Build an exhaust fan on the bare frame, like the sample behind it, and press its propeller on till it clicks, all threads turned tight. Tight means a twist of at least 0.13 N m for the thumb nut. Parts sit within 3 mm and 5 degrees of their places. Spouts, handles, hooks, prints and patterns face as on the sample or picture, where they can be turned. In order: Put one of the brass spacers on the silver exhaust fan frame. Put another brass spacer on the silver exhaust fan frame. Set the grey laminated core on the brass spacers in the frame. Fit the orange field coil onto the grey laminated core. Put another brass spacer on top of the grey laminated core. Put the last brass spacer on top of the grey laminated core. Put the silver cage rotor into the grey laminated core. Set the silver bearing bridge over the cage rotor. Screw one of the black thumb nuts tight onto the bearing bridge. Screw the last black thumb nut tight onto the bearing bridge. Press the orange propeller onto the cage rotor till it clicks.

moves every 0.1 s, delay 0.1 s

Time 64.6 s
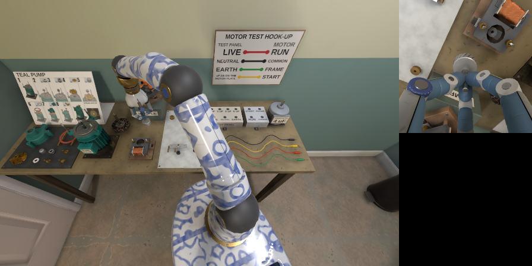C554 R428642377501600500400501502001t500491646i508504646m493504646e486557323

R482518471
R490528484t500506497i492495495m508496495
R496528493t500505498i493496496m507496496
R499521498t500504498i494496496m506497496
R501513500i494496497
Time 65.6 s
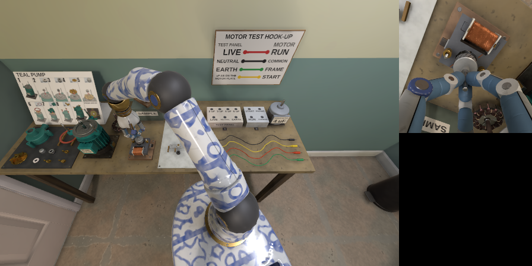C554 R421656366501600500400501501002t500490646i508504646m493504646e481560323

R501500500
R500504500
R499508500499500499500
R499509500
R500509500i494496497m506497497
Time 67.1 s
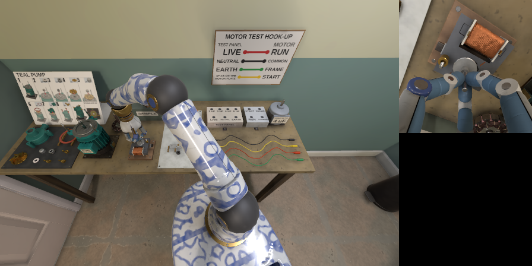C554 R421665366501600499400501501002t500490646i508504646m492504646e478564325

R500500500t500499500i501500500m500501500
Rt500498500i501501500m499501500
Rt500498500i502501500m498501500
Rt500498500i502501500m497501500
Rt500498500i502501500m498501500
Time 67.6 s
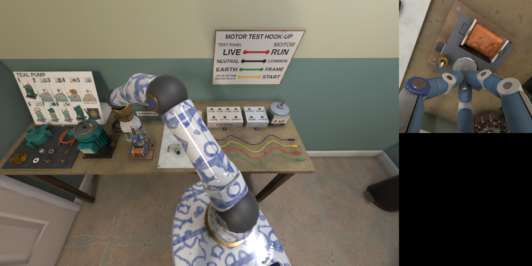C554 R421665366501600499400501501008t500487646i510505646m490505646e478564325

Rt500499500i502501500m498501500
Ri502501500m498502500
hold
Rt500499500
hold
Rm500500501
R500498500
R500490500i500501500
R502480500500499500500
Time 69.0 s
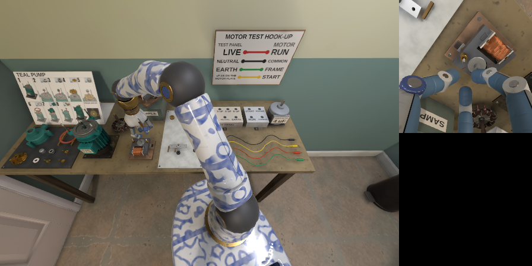C554 R434655366495600502404496473022t500481647i516510647m483509647e493551321

R550518500503471506500
R550518501503471506500
R549518501503471506500
R546518501503472505500
R542516500503475505500
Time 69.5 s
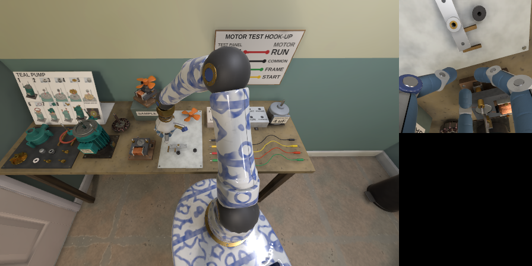C554 R461665365482598502434489426026t500479647i518511646m482510647e515548324

R530515500502482503500
R516513501501490502500
R506509501501496501500
R502505500
hold
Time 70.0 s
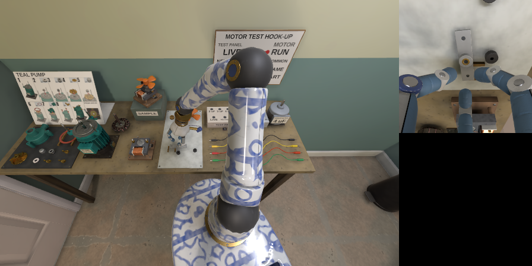C554 R470671365478598501449489415026t500479647i518511646m482510647e523550327

R500501500
hold
hold
R500509500
R500518500499500499500
R500521500
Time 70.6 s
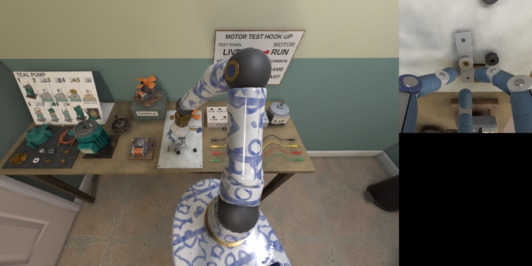C554 R470674365478598500449489415026t500479647i518511646m482510647e522552330

R500518500
R500512500
R500506501
hold
hold
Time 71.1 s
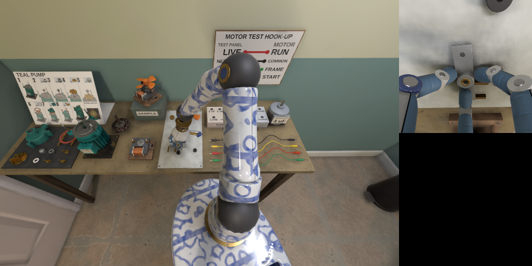C554 R470681365479598500449489415026t500479647i518511646m482511647e521556333

Rt500503500i498499500m503498500
Rt500505500i496498500m505497500
Rt500505500
Rt500500499i496498500m505497499
R500501499t500503499i498498499
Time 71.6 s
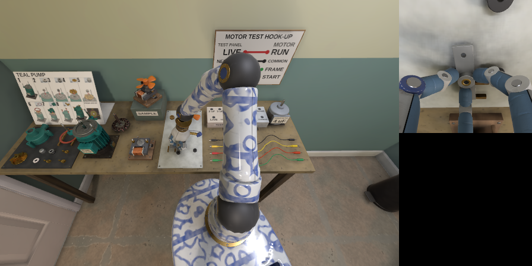C554 R470681366479598500449489415020t500482647i516510647m485509647e521555333

Rt500506497i494496496m507496496
Rt500510496i490494494m511494494
Ri489494494m512494494
Rm510494494
Rm510494495
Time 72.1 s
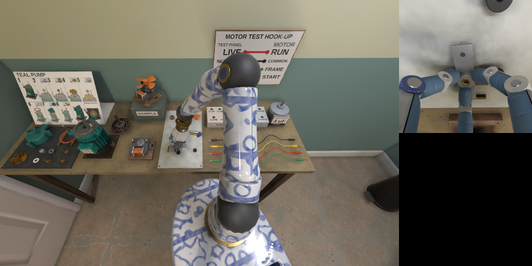C554 R470681365479598500449489415017t500483646i515509646m486508646e521555333

hold
hold
R500491500
R498480500
R491470500
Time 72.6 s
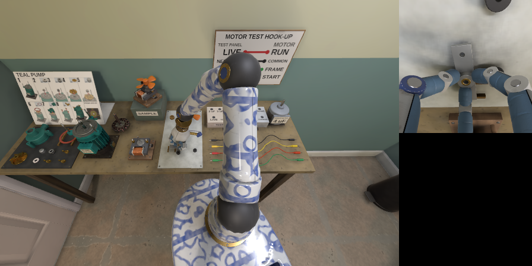C554 R470679365479598500449489415017t500483646i515508646m486508646e521553331

R480465500500501499500
R466470499500502497500
R456476499499502497500
R453479500499502497500i490495495
R453480499500502497500
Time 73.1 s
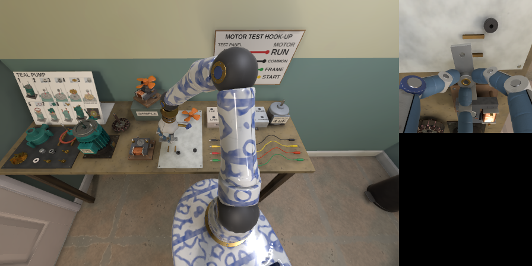C554 R453663365483599500446491416017t500483646i515508646m486508646e511549325

R453480499500502497500
R453480499500502498500
R456482500500502498500
R461484500500502498500
R471492499500502498500
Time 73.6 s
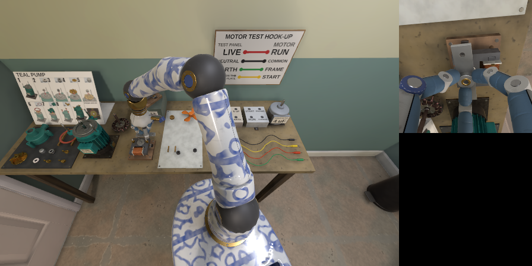C554 R428652365489599500442494419017t500484646i515509646m486508646e495554326

R482499500
R492503500
R499504500
hold
R500500500t500509496i490496496m510495495
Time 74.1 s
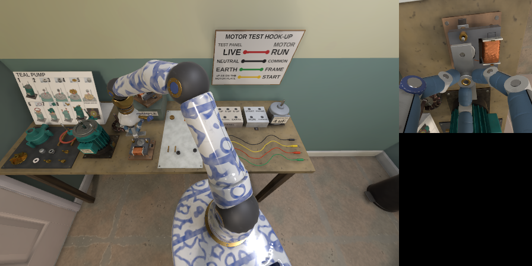C554 R421652365490600501441495419017t500484646i515509646m486508646e491557327

hold
hold
R500505500502501501500
R501510499503502502500
R501511499503502501500
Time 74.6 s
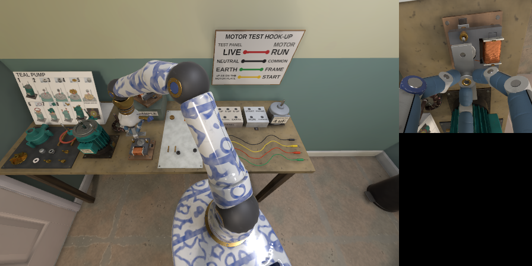C554 R421654365489599503440496420017t500484646i515509646m486508646e491556326

R501511500502502501500
R500513500
R500516500501500500500
R500518500
R500517500
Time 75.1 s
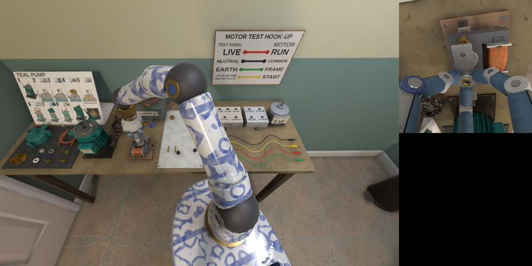C554 R421662365488599506439497421017t500484646i515509646m486508646e489559327

R500512500
R500506500i489495495
hold
hold
R500500500
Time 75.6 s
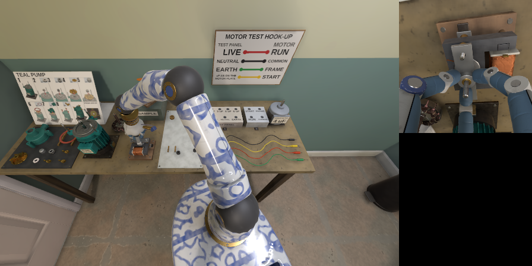C554 R421666366488599506439497421017t500484646i515509646m486508646e488560328

hold
Rt500506497i491497496m507495496
Rt500502499i497499499m503498499
Rt500499500i501500500m499500500
Rt500499500i501501500m499501500
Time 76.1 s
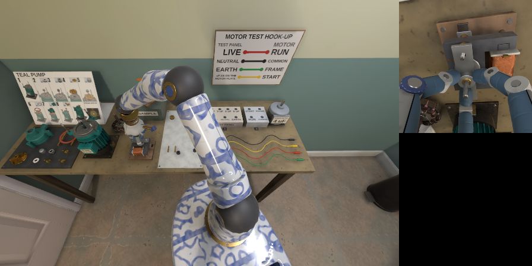C554 R421666366488599506439497421019t500483646i516510647m486509647e488560328

Rt500498500i502501500m498501500
Rt500498500i502501500m498501500
Rt500498500i502501500
Rt500498500i501500500m498501500
Rt500498500
hold
Rm499500500
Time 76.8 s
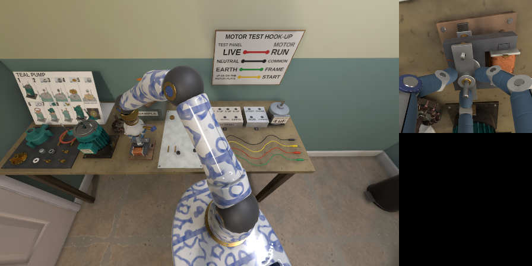C554 R421667366488599506439497421026t500479646i519511647m482511647e488560328

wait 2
R500490500
R502480500500501500500
R508471499500503500500
R517468498499506499500t500498500i501501500m498501500
R531482497498512498500
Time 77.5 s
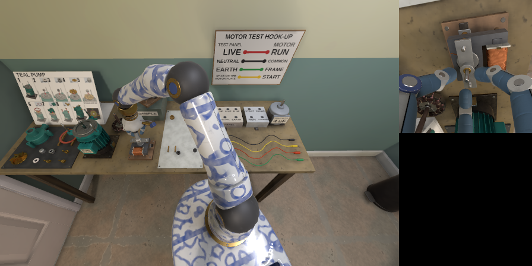C554 R425655365489599506435497424027t500479646i519511647m482511647e493554324

R543501496498518498500
R549511497498520498500
R549512496497519498500
R549512496497519498500
R549512495497519498500
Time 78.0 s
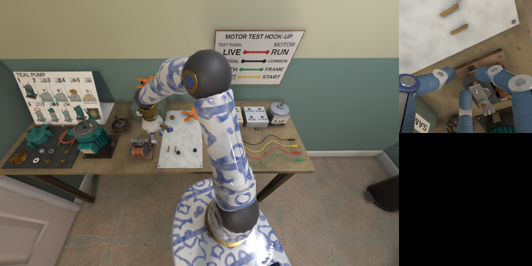C554 R451659363494600505412497452030t500477646i520512647m480512647e503546318

R549513495497519498500
R549513496497520498500
R549512496497520498500
R548512496498519497500
R545511496498518497500
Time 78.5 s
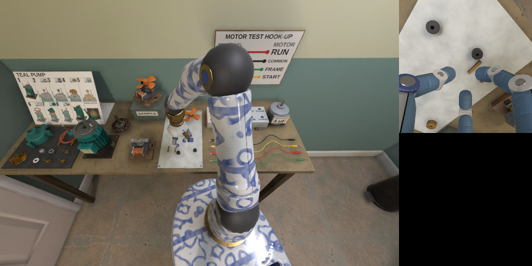C554 R478666360498600502401498489030t500477646i520512647m480512647e510542315

R540511497498516498500
R529511498498511499500
R516511499499506499500
R506508499
R502505500
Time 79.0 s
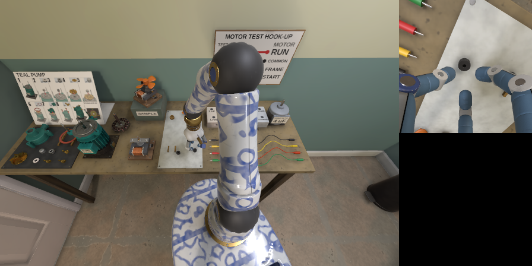C554 R492672358500600500400500507030t500477646i520512647m480511647e514543317

hold
hold
hold
R499510499
R499520500
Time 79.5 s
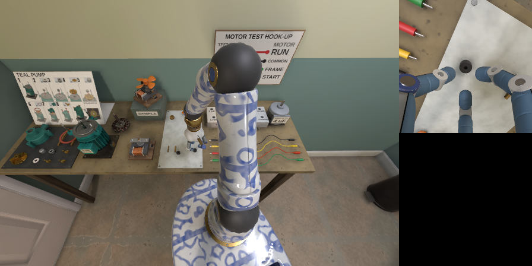C554 R492674358500600500400500507030t500477646i520512647m480512647e513544319

R500521501
R501518500
R500513499
R500507500
R500502500
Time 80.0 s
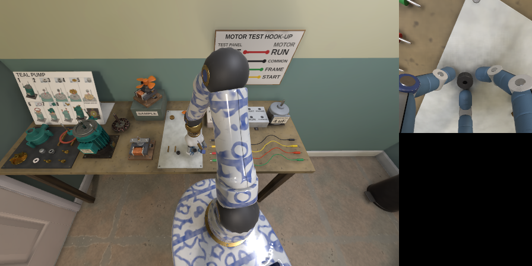C554 R492683358500600500400500507030t500477646i520512647m480512647e511549325

R500500500
hold
Rt500502500i498498500m502499500
Rt500504500i496497500m504498500
Rt500504500
Rt500504500i495498500m504497500
Rt500504500i496498500m504498500
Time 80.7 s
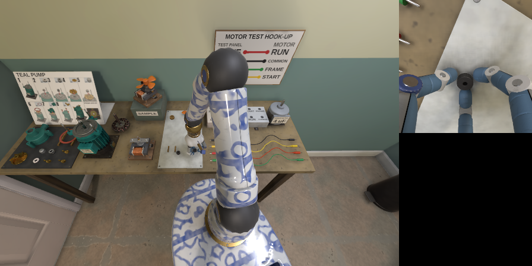C554 R492683358500600500400500507022t500481646i516509647m483510647e510549325

Rt500502499i496498498m504498498
Rt500506498i492495496m508496496
Rt500508496i489494494m511494494
Rm510494495
hold
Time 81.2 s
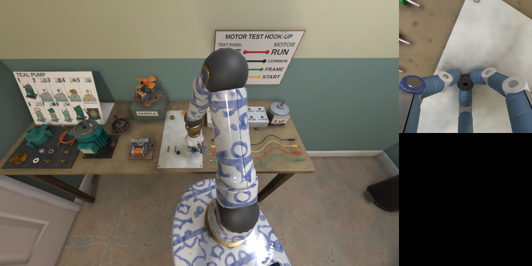C554 R492683358500600500400500507015t500484646i513507646m486508646e510549325

hold
R500491500
R498480500500501500500
R490472500500504500500
R479469501500507500500
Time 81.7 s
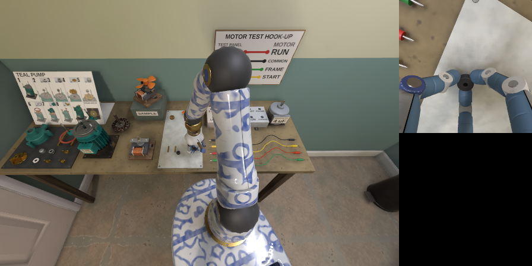C554 R491677358500600500400500509015t500484646i513508646m486508646e511545320

R466475503500511500500
R456483504500515500500
R452488504499517500500
R451488504499517500500
R451488504500517501500
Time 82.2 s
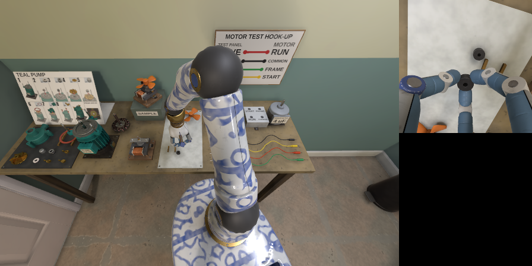C554 R469666360501600499406501534015t500484646i513508646m486508646e501545316

R452488503501517501500
R452488503500517500500
R452488504500517500500
R452488505500517501500
R452487504500517501500
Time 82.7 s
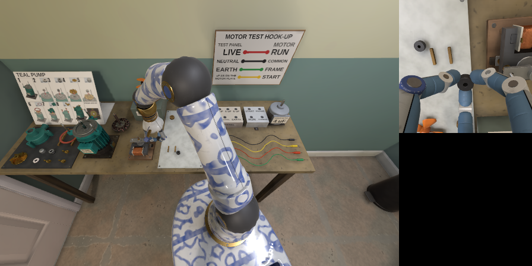C554 R442659363501600499422501563015t500484646i513508646m486508646e487551316

R453487503501518501500
R453489503501517501500
R456493504500515500500
R462498503500513500500
R476506502500509501500
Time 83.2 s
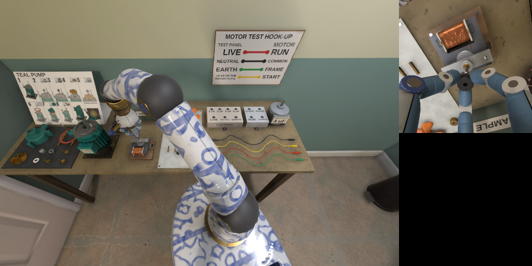C554 R417654365502600499446502584015t500484646i513508646m486508646e472562317

R491512501
R498511501501501501500
R500506500
hold
hold
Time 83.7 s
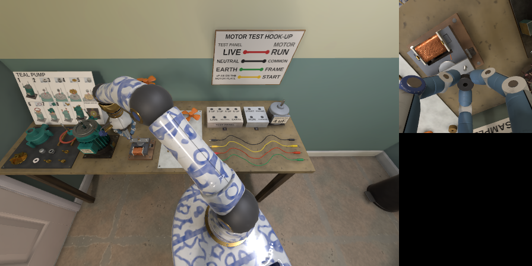C554 R412658366501600500451500587015t500484646i513508646m486508646e470565318

R500500500
hold
hold
R500504500
R500509500499500500500
R500511500
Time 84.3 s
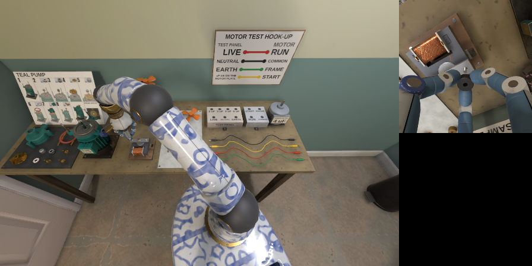C554 R412660366501600499451501587015t500484646i513508646m486508646e470566319

R500510500
R500508499
R500507500
R501505500
R501503500
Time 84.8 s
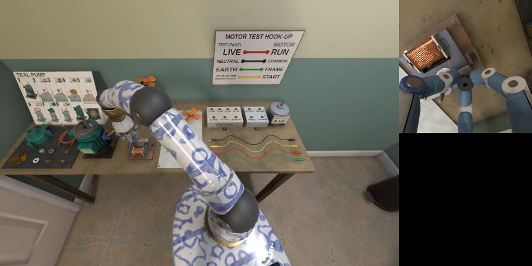C554 R412665365501600499451501587015t500484646i513508646m486508646e469568320

R500501500
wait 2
Rt500505498i493496497m507496497
R501499498t500502499i498499499m502499499
R506498491t500499500i501500500m499500500
R510497486t500498500i501500500m499500500
